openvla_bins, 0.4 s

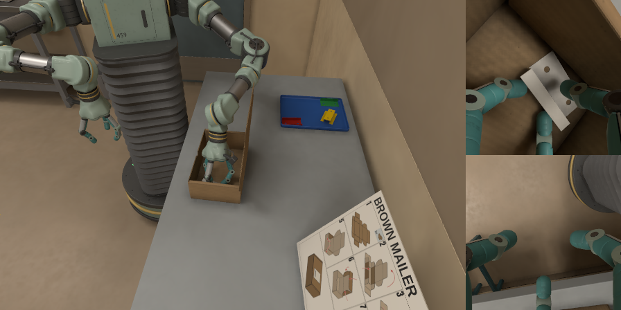R -429 -70 991, 0 70 71, 76 -46 46, 64, tips 0 -40 147, 34 20 146, -34 20 147. L -62 91 1002, -9 93 37, -39 31 -87, 38, tips 0 29 147, 25 -14 146, -20 -11 144. Base. Camera 802, 0 -70 -72

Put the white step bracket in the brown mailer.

128 128 128 128 128 128 114 128 128 128 128 128 128 128 128 128 128 125 128 128 128 128 95 128 128 128 128 128 128 125 125 129 128 128 128
